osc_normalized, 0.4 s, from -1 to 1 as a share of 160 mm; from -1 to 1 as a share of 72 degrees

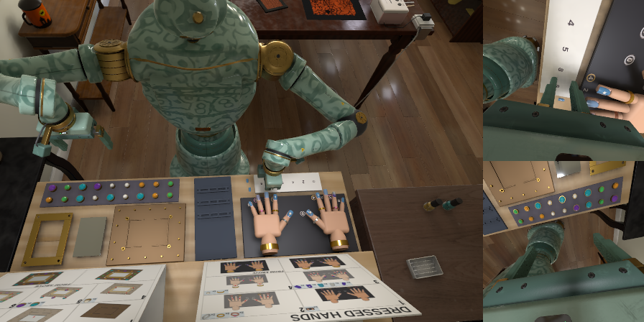R 370 -295 1024, -6 1 -100, 1 -100 -1, 110. L 407 227 816, 0 0 -100, 100 0 0, 26. Base. Camera 778 71 1682, -47 7 -88, 5 100 5

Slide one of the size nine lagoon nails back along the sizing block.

[0.000, 0.000, 0.000, 0.000, 0.000, 0.000, -1.00, 0.053, -0.304, -0.040, 0.005, 0.002, -0.005, 0.53, 0.000, 0.000, 0.000]
